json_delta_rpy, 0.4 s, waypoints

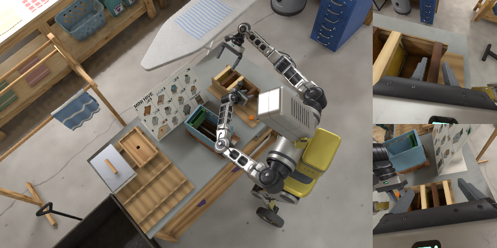R 579 -311 1049, 18 70 -69, 97 -26 0, 110. L 403 -252 913, -21 -73 -65, -96 28 0, 39. Base. Camera 2 574 2486, 35 -28 -89, -83 -53 -16

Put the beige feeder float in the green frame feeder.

{"right": {"position": {"x": 0.1, "y": -0.1, "z": 0.2}}, "left": {"position": {"x": 0.1, "y": 0.1, "z": 0.2}, "rotation": {"roll": 0.2, "pitch": -0.5, "yaw": 0.0}, "grip": 0.00}}
